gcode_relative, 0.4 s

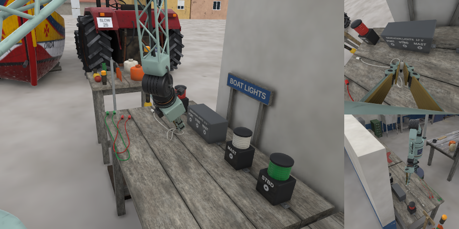R 648 -655 90, 43 -47 -77, -90 -23 -36, 14. Camera -251 -225 599, 83 -36 -42, -39 -92 3

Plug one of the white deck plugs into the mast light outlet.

G91 G1 X-33.6 Y-42.7 Z-18.4 A-0.5 B1.9 C-11.5 S0.1
